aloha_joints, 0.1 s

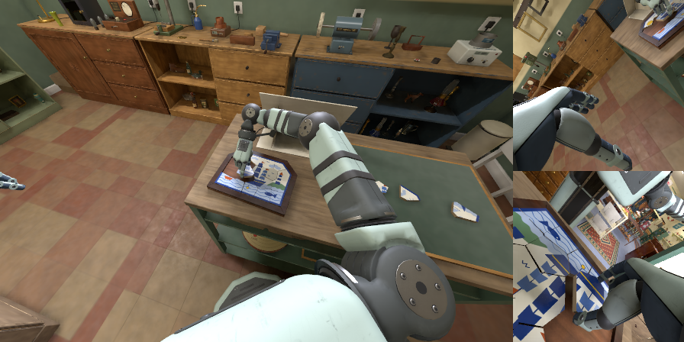R joints 101 15 26 49 -57 -91 -82, 504 -132 52, -10 8 -99, -76 64 13, 36, tips 13 6 105, 13 71 105, 5 38 52, -8 36 47. L joints 169 71 47 100 80 -29 -88, 424 377 274, 1 0 -100, -87 50 -1, 81, tips 13 10 103, 18 -89 104, 3 -90 105, -11 -90 102. Torso joints 678. Base. Head -21 53. Camera 122 -27 564, 56 -22 -80, -37 -93 0
[2.948, 1.241, 0.817, 1.737, 1.402, -0.508, -1.544, 1.00, 0.013, 0.010, 0.103, 0.018, -0.089, 0.104, 0.003, -0.090, 0.105, -0.011, -0.090, 0.102, 1.769, 0.259, 0.447, 0.849, -0.994, -1.590, -1.435, 0.45, 0.013, 0.006, 0.105, 0.013, 0.071, 0.105, 0.005, 0.038, 0.052, -0.008, 0.036, 0.047, 0.678, 0.000, 0.000, 0.000, -0.375, 0.919]

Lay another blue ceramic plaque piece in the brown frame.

[2.948, 1.242, 0.817, 1.737, 1.402, -0.507, -1.543, 1.00, 0.013, 0.010, 0.103, 0.018, -0.089, 0.104, 0.003, -0.089, 0.105, -0.011, -0.090, 0.102, 1.796, 0.257, 0.431, 0.888, -0.892, -1.572, -1.537, 0.26, 0.013, 0.018, 0.103, 0.013, 0.060, 0.104, 0.005, 0.038, 0.052, -0.008, 0.036, 0.047, 0.679, 0.000, 0.000, 0.000, -0.376, 0.919]
